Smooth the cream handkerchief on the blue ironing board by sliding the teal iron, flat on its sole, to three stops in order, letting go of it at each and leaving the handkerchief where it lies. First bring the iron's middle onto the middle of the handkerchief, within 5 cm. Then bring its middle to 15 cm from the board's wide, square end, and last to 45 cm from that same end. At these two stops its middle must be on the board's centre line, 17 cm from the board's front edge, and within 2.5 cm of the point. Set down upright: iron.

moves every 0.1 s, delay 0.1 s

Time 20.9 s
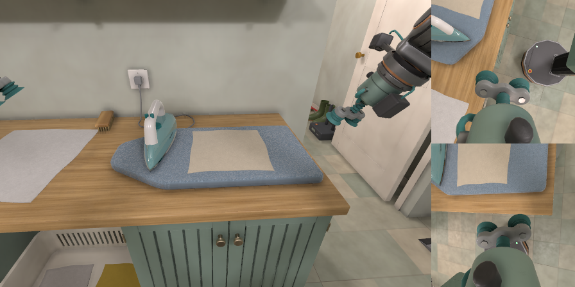C531 R564546350467587537593523530040e617519272 L424529328544589515510512401040e400502248

hold
R492502503501498501500
R481505509503495501500
R470510516505492502500
R460512522506489503500
R454514524507488503500
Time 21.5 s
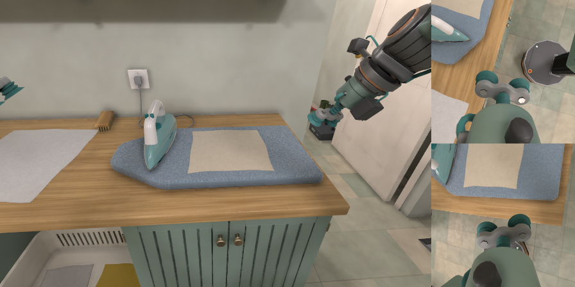C531 R552550356460583538588523542040e614521278 L424529328544589515510512401040e400502248

R453514523508488504500
R453514522508487504500
R454514523508487504500
R454515524508487504500
R453516523508487504500
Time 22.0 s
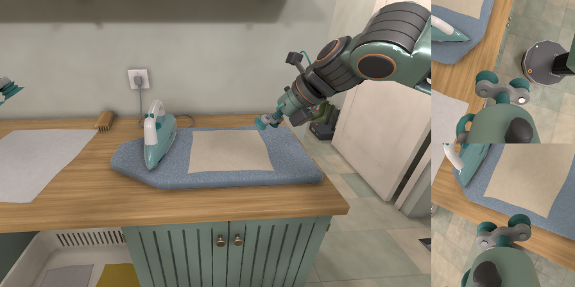C531 R524559371445574538572519566040e604525293 L424529328544589515510512401040e400502248

R453516522508488504500
R454516522508488504500
R454516522508488504500
R454516522508488504500
R453517522508487504500
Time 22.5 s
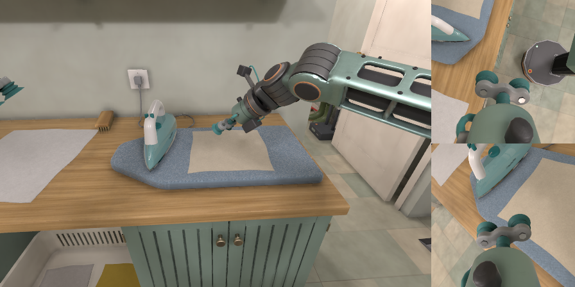C531 R502567382434567534556514582040e588532307 L424529328544589515510512401040e400502248

R454518521507487504500
R454520520508488504500
R454521519508488504500
R457520517507489504500
R463518514506490504500
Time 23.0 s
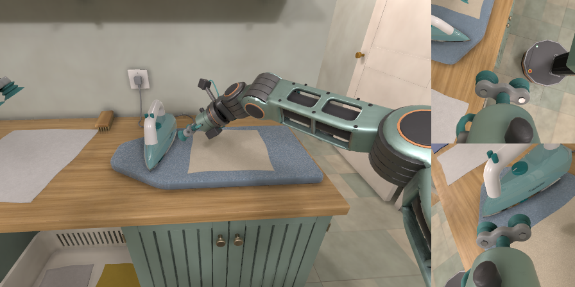C531 R477577392423559526535505594040e567544318 L424529328544589515510512401040e400502248

R472515510505493503500
R480512506504495502500
R488507503503497501500
hold
hold
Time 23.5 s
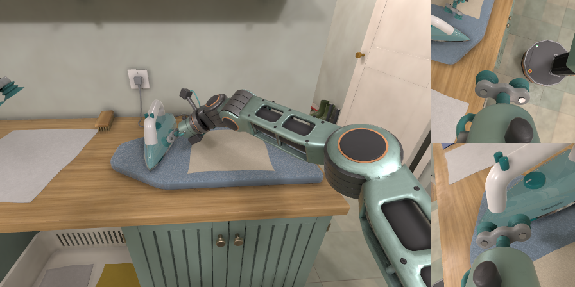C531 R467583396419555522526500597040e557551321 L424529328544589515510512401040e401502248

R501500500500500501500
hold
R498501501500500500460
R491506503
R484511505500500499500
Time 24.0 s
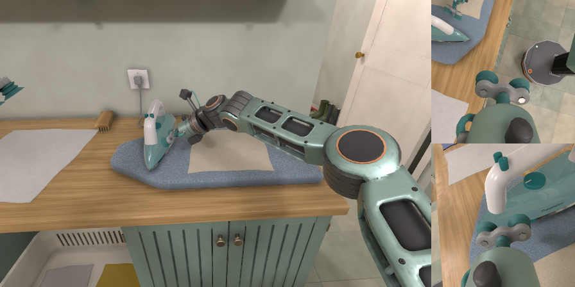C531 R466584396419555522526500597040e555552321 L424529328544589515510512401040e400502248

R481513506
R483513506500500499500
R488510504
R493507502
R495506501
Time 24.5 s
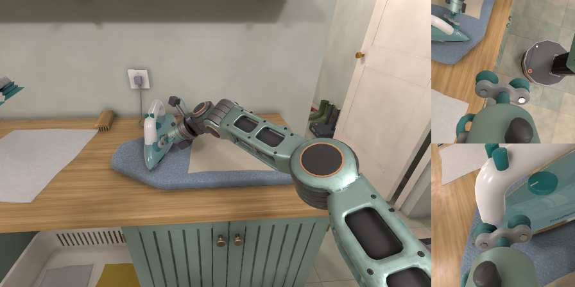C531 R458590399420556522526500597000e544558321 L424529328544589515510512401040e400502248

R494506501
hold
hold
hold
hold
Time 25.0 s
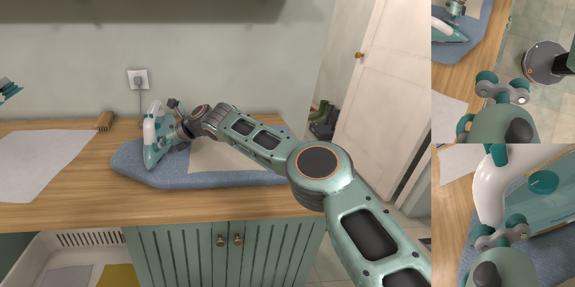C531 R457590399419554523527499596000e544559322 L424529328544589515510512401040e400502248

R498501500500498498500
R498498500
R498496500501497498500
R498493500502496498500
hold
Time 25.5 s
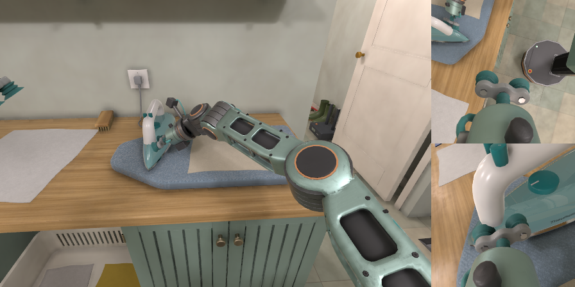C531 R457590399420556523526498596000e542558321 L424529328544589515510512401040e400502247

R500495498
hold
hold
R507496498
R515495498
R526495498
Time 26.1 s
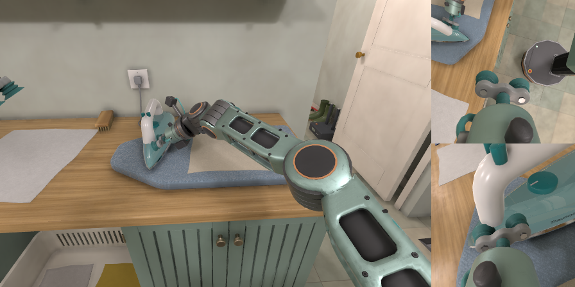C531 R458589399420556523525497597000e546557321 L424529328544589515510512401040e401502247

R534496498
R538497498
R538495499
R537495499500499499500
R537496499
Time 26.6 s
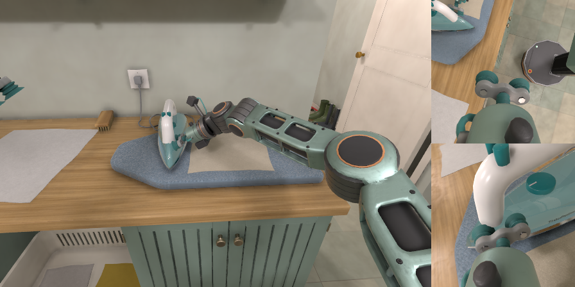C531 R478588399419555522524497597000e564553321 L424529328544589515510512401040e401502247

R537497499
R537497499
R537499498
R537500498499500499500
R536501499498500499500
